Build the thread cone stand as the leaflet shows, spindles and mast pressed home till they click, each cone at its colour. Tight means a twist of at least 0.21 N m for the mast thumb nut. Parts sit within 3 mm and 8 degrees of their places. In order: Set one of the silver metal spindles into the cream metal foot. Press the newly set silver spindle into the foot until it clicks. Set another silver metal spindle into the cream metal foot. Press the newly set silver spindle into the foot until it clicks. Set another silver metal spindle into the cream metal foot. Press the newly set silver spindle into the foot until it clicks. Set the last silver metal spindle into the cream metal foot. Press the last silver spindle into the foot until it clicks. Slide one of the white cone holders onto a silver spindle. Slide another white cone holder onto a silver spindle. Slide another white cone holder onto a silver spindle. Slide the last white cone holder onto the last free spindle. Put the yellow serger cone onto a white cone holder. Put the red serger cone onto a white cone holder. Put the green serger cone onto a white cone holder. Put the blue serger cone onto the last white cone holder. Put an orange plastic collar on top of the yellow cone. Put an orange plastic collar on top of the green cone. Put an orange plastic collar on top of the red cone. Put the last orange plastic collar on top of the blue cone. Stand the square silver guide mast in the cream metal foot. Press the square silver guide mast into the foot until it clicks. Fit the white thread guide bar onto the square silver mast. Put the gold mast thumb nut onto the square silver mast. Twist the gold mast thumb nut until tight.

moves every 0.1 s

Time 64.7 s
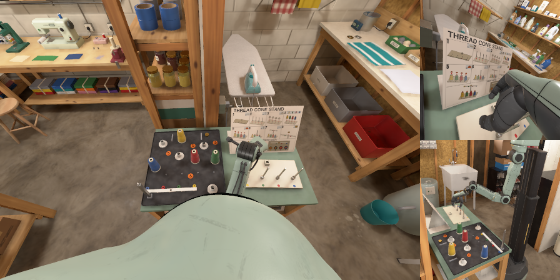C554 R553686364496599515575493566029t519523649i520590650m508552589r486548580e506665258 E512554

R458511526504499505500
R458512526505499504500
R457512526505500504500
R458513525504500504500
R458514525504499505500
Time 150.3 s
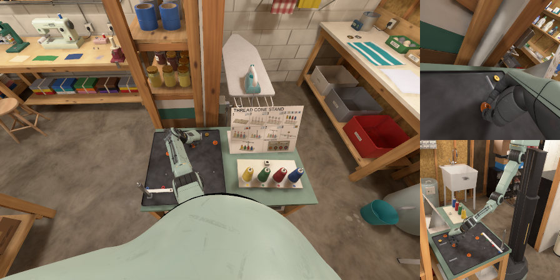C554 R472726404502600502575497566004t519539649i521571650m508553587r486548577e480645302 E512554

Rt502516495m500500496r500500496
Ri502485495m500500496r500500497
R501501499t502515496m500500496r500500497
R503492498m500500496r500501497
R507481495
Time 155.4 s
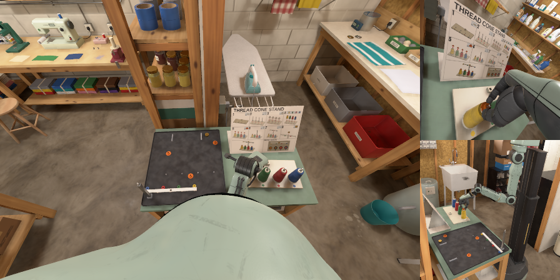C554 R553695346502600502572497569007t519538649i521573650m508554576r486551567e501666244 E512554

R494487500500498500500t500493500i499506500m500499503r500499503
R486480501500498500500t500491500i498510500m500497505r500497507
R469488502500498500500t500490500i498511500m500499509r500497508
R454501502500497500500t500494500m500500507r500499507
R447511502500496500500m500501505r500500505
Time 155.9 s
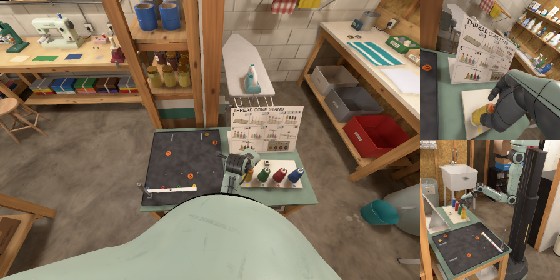C554 R540690346503600503569496572023t519527649i519586650m508552585r486548576e500665242 E512554

R447516502500496501500m500500503
R449519502500496501500m500500503r500500502
R450520503500495501500m500500503
R450522502499495501500
R449522502500495501500
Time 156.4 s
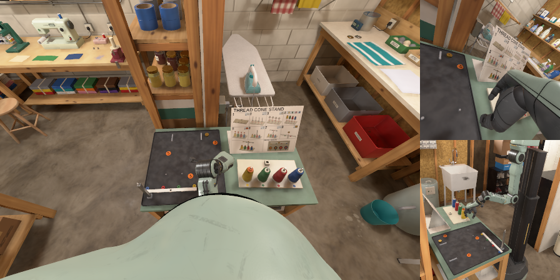C554 R512700348503600503563496577025t519526649i519587650m508552589r486548579e502665237 E512554

R449522502500496501500
R450522502500496502500
R450522503500496502500
R451522503500496501500
R455520502500496501500
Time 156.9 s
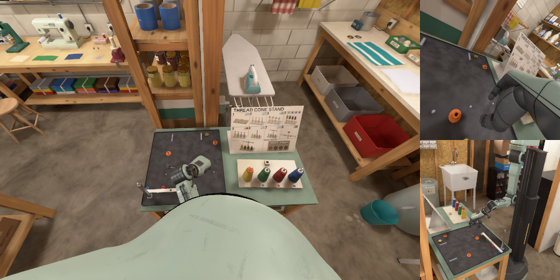C554 R484712349503600503557496582025t519526649i519587650m508552589r486548579e503665241 E512554

R462516502500497501500
R477509501
hold
R500501500
hold
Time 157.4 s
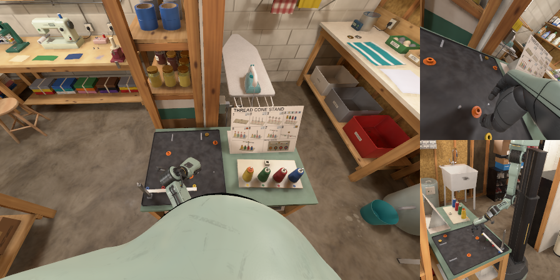C554 R473716350503600503555496583025t519526649i519587650m508552589r486548579e501666245 E512554

R500502500t500502500i500497500
R498509501t500506500i501493500
R496517502t500509500i501491500
R496519502t500510500i501489500
R498516501t500511500i501489500
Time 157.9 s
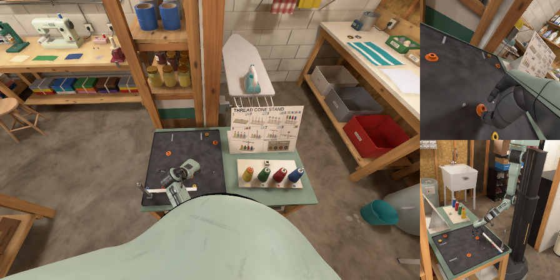C554 R472722350502600503555496583012t519534649i520577650m508552589r486548579e501666246 E512554

R499512500t500510500i501494500
R499509500t500504500i501495500
Rt501502499i501495499
R500503500t502507497i502489496m500500497r500500498
R500503500499500500500t502513496i502483494m500499496r500500496
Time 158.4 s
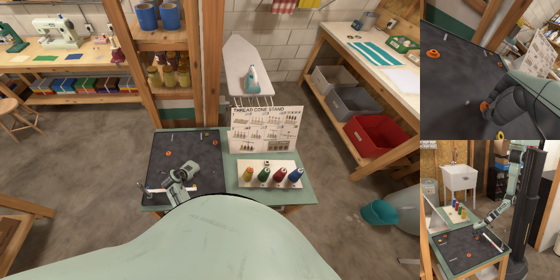C554 R472726351502600504555496583003t519540649i521572651m508552589r486548579e500666246 E512554

Rt502515495i502484494
Rm500500496r500500497
Rt503515496m500500496r500500497
R501501500m500500496r500500497
R503492500m500500496r500501497
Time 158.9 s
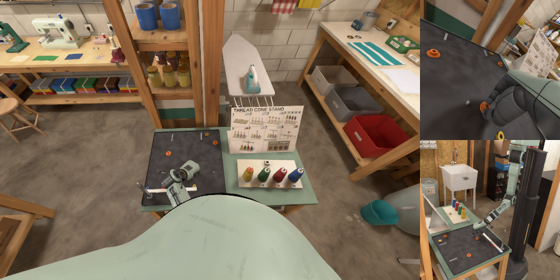C554 R471726351502600503555496583002t519540648i521570650m508552583r486549574e500666247 E512554

R508482499m500500496r500501497
R518475499
R529473498t502515495m500501497r500501497
R537473498
R542474499
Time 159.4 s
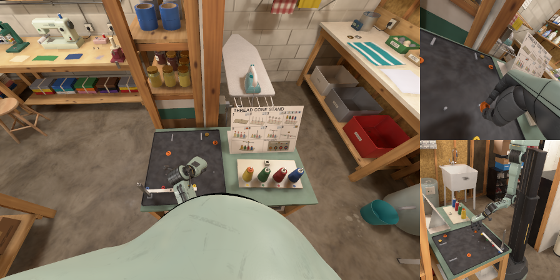C554 R484713350502600503555497583003t519540648i521570650m508553577r486550569e503665241 E512554

R544476498m500501499r500502499
R545477498
R546478498
R546479498
R546480498
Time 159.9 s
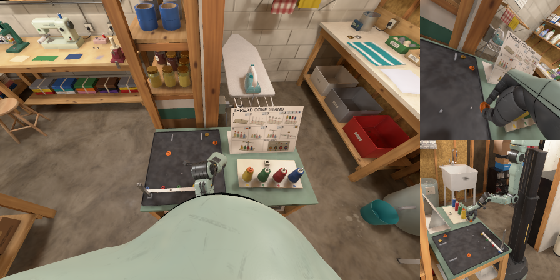C554 R509700348501600503555497584003t519540648i521570650m508554576r486552568e502665236 E512554

R547481498
R547481499
R547481499
R548482498
R548484498
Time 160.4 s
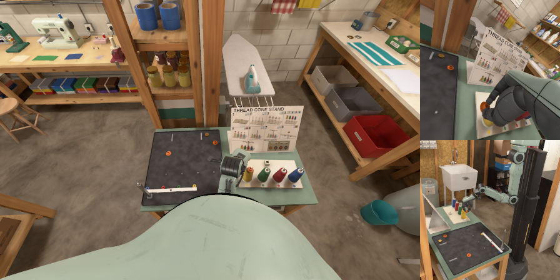C554 R535690347501600503555497584003t519540648i521570650m508554576r486552568e500665240 E512554

R548484498
R548485498
R549487498
R549490498
R546496498
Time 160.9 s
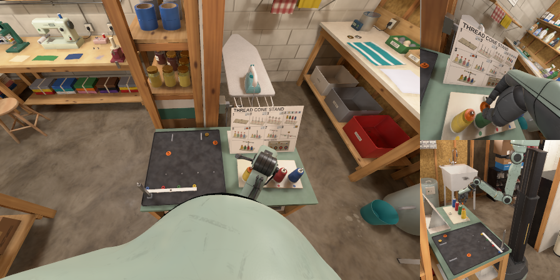C554 R562683345501600503555497584003t519540648i521570650m508554576r486552568e506665252 E512554

R541502499
R528510499
R515515499
R506511500
R501504500
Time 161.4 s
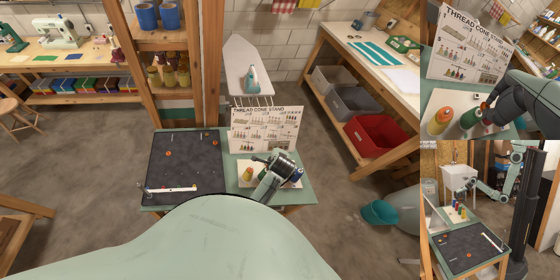C554 R576687345501600503555497584003t519540648i521570650m508554576r486552568e511665256 E512554

hold
hold
R499501499
R499503499
R499506499
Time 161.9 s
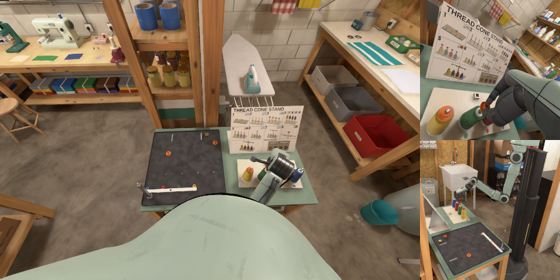C554 R576688345502600503555497583003t519540648i521570650m508554576r486552568e510665255 E512554

R499508499
R500511500
R500513500
R500512500
R500508500
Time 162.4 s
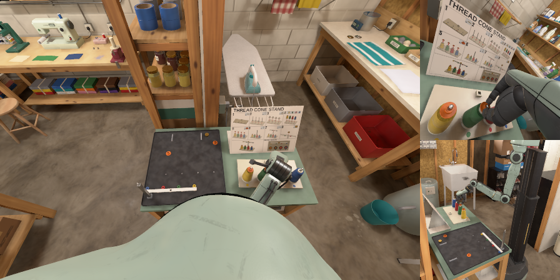C554 R575694345502600503555497583003t519540648i521570650m508554576r486552568e509665253 E512554

R499505500
R500503500
hold
hold
hold
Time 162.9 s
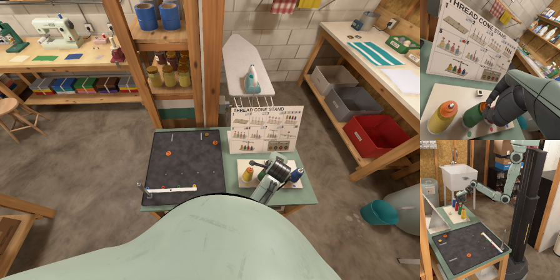C554 R576695345502600503555497583003t519540648i521570650m508554576r486552568e508665253 E512554

R500500500500501500500t501507498i501492498
R500500500500502500500t501500500i500499500
R499499500500502500500t500499500i500501500
R499499500500502500500
R500498500500502500500t500499500i500500499
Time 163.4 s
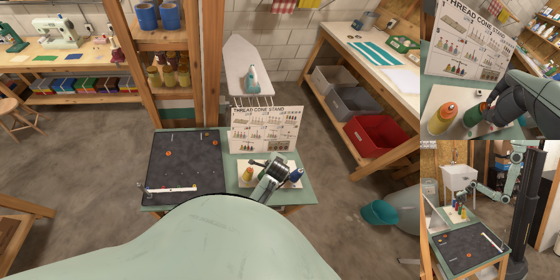C554 R575695345502600503558497582006t519538649i521572650m508554576r486552568e508665253 E512554

R500495500500502500500i500501500
R496485501t500495500i499505500m500500501r500500501
R490476503t500492500i498510500m500501504r500498505
R475478508t500490500i498511500m500500506r500499506
R460485513t500491500i499509500m499499509r500499506
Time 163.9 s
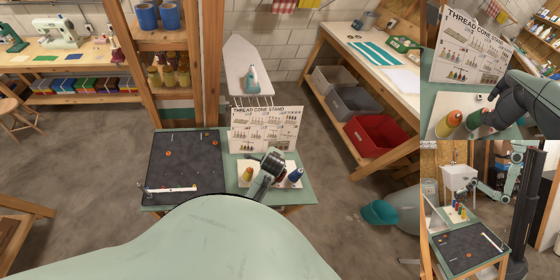C554 R570687346502600503559497581019t519530649i520582650m509554580r486551572e508665254 E512554

R451494515t500495500r500499506
R449500515m500500503r500498505
R450505514500499501500m500500503r500498504
R451507515
R451509515
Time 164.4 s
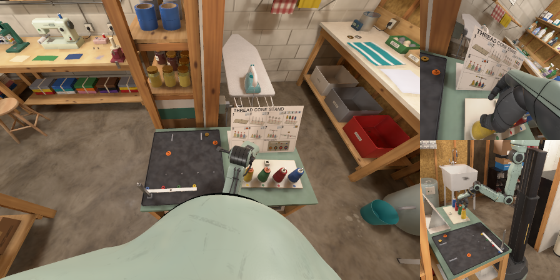C554 R540687356502600503559497581025t519525649i520587650m508553588r486548579e503665251 E512554

R450511515500499501500m500500502
R450512515
R451512515
R452513514500499501500
R452513515501498501500
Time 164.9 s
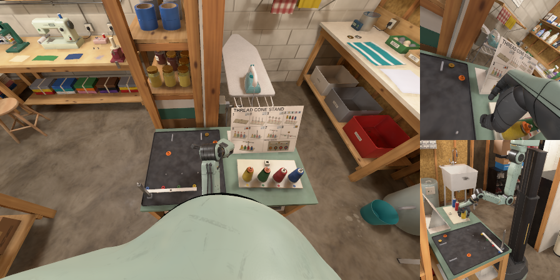C554 R513694364502600502558497582025t519525649i520587650m508552589r486548580e501665253 E512554

R451513515
R451514514500499501500
R451514515
R452513515500499501500
R452513515
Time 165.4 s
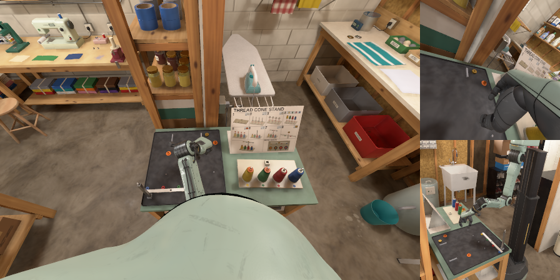C554 R486702372502600503557497582025t519525649i520587650m508552590r486548580e496664262 E512554

R452514514
R452514514500499501500
R451514514
R451513515
R451513515500499500500
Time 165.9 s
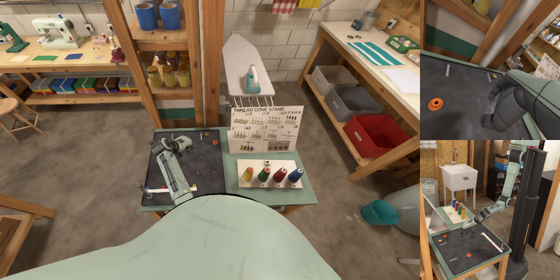C554 R461709380502600503556497583025t519525649i520587650m508552590r486548580e486660275 E512554

R452513514
R453513514
R457512513501499501500
R463510511
R479505506
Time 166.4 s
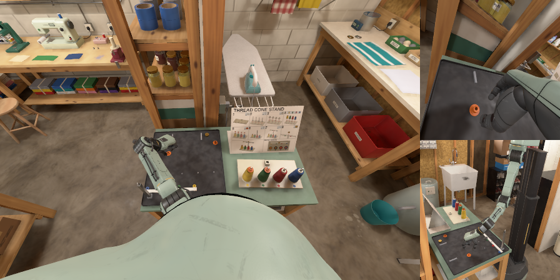C554 R437716387503600503555496583025t519525649i520587650m508552590r486548580e471651288 E512554

hold
R501500500500500501500
hold
hold
R499509502t500502500i500497500
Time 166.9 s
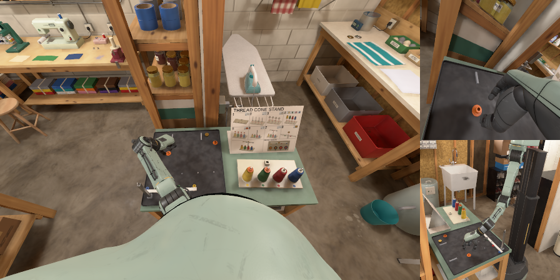C554 R435717388502600503555496583025t519525649i520587650m508552590r486548580e470650289 E512554

R497518503t501505500i501493500
R497519503t501508500i501490500
R498516502t500510500i501489500
R499512501t500511500i501489500
R499509500t500510500i501494500
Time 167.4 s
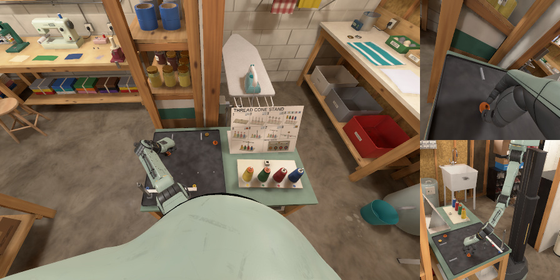C554 R434725389502600503555497583007t520537649i521573651m508553590r486548580e468648292 E512554

Rt500500499i500497499
Rt501504498i501492497m500500498r500500499
R501503500t502509497i502486496m500499496r500500496
Rt502513496i503485495
Rt502514496m500500496r500500496
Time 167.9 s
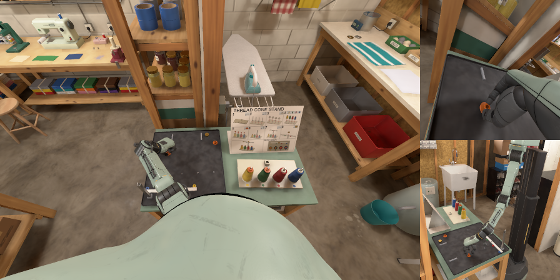C554 R434726390502600503555496584003t519539648i522569650m508552586r486548576e468647292 E512554

Rm500500496r500500497
R501500500m500500496r500500497
R503492499m500500496r500501497
R508482498
R519476495t502514496m500500496r500501497
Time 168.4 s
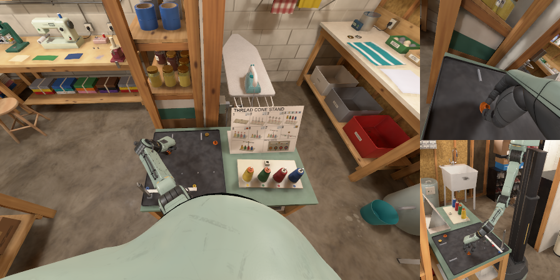C554 R436721389502600503555496583003t519539648i523569650m508552580r486549571e470649290 E512554

R530475492
R539477489m500501497r500501497
R545480488
R548483487
R550485487m500501499r500502499
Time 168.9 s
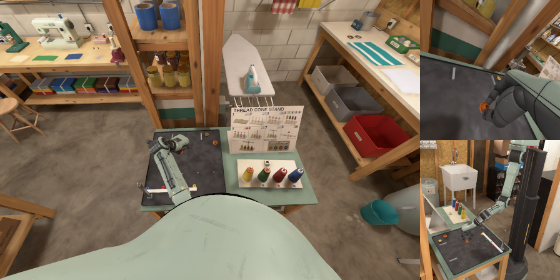C554 R459709382501600503555497584004t519539648i523569650m508553577r486550568e484658277 E512554

R550487487
R550488487
R549488487
R550488487
R550489487
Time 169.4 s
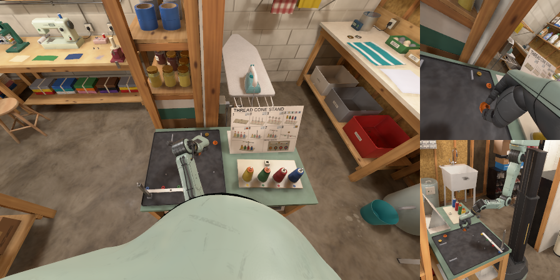C554 R487702375501600503555497584004t519539648i523569650m508554576r486552567e495663265 E512554

R549489487t503514496i501487496
R549489487
R549489487
R549489486
R549488486
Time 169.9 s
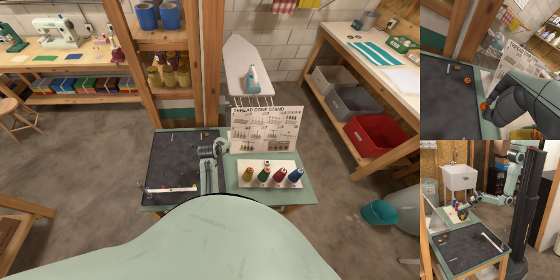C554 R514696367501600503555497584004t521539648i521569650m508554576r486552567e501665256 E512554

R550488487
R550489487
R549489487
R549489487
R549488487
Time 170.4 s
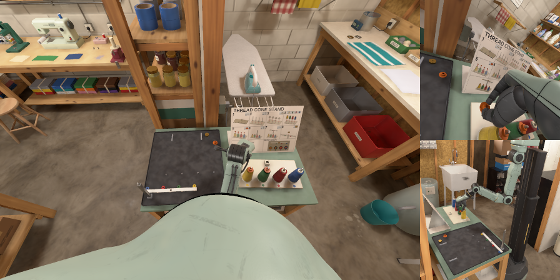C554 R541690360501600503555497584004t521539648i521569650m508554576r486552567e504665253 E512554

R549489487
R550489487
R550488487
R550489487
R549491487
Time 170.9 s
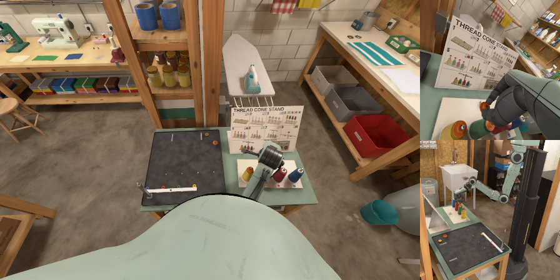C554 R569684352501600503555497584004t521539648i521569650m508554576r486552567e510664258 E512554

R549493487
R550494487
R548499487
R543504489
R531510492
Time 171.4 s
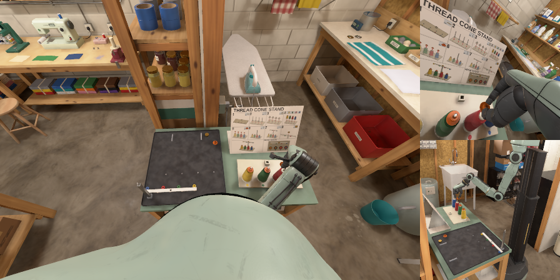C554 R594683345501600503555497584004t521539648i521569650m508554576r486552567e521662263 E512554

R518515495
R507512497
Rt500513496i502486495
hold
R499500501500500499500
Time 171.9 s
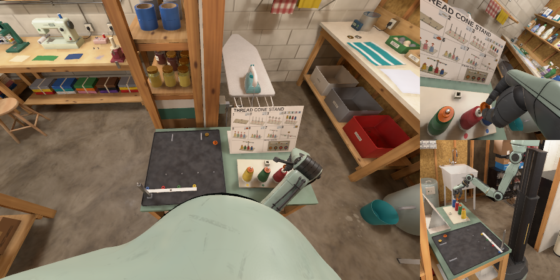C554 R598687344501600503555497584004t520539648i521569650m508554576r486552567e523662263 E512554

hold
R500500500
R500501500
R501503500
R501506500
R500508500
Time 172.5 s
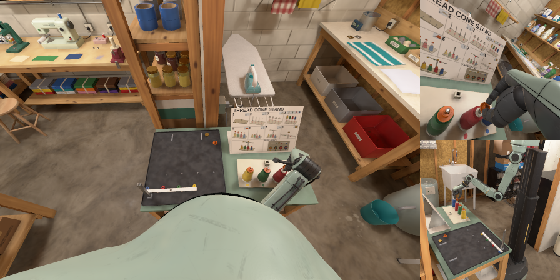C554 R598689344502600503555497584004t520539648i521569650m508554576r486552567e522662262 E512554

R499510500
R500512500
R500511500
R500509500
R500506500
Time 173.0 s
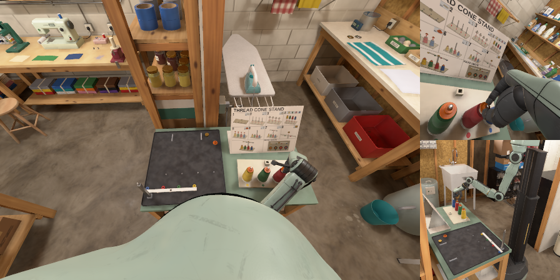C554 R598694344502600503555497584004t520539648i521569650m508554576r486552567e521662261 E512554

R500504500
hold
hold
hold
hold
R499500500500499500500t501507498i501492497
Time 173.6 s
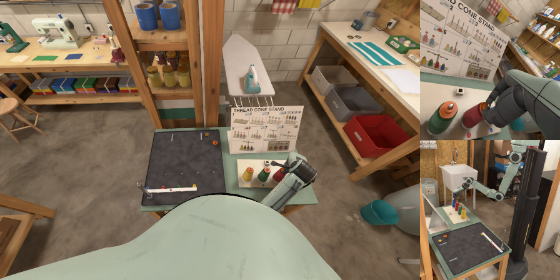C554 R598695344502600503555497584004t520539648i521569650m508554576r486552567e521662261 E512554

R499500500500498500500t500501500i500499500
R500499500500498500500t500499500i500501500
R500499500500498500500
R500498500500498500500t500499500i500501500
R499495500500498500500i500501500
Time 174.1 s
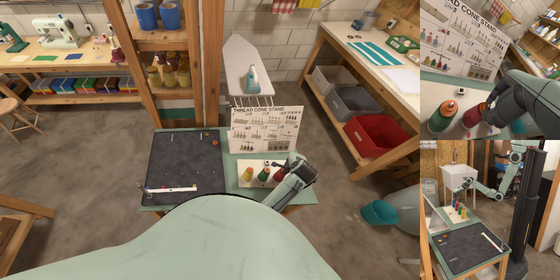C554 R598695344502600503551497586007t520537648i521571650m508554576r486552567e521662261 E512554

R495486501t500496500i499504500
R488478504500499500500t500491500i498510499m500498504r500498505
R473479509500498500500t500489500i498513499m500496506r500496508
R458484514t500491500i499511500m500500507r500497508
R451491517500498501500m500500504r500499506
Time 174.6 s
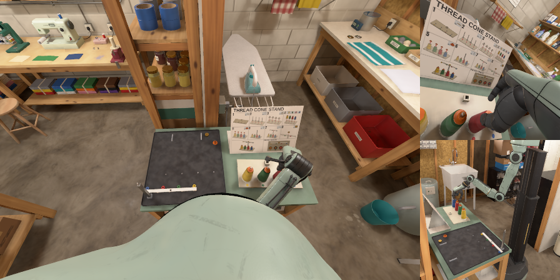C554 R586686348502600503549496587023t519526648i520584650m508551582r487548575e518663261 E512554

R451495519500497501500t500499500m500501507r500500504
R452498521500497500500m500500506r500500503
R453499523500497500500
R453501525500496501500r500500501
R454502528500496501500
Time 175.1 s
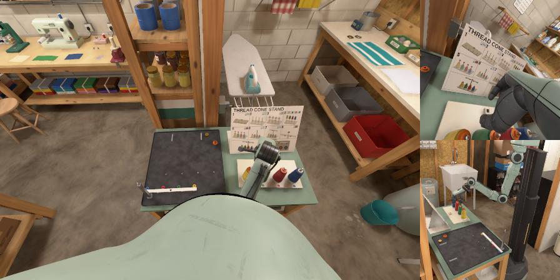C554 R560684360502600503544496590026t519525648i520587650m508552589r486548579e511664261 E512554

R456502530500496501500m500500501
R458502531500496501500
R459503533501497501500
R460503535501497501500
R462502536500497500500
